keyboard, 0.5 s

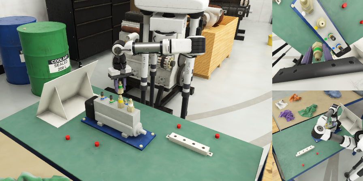R -78 585 1076, 0 100 1, -89 0 -46, 32. Base. Camera 809, 1 48 87, 100 -1 0

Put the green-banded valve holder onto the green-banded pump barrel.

> a46 r18 s35 q27 l1 x32
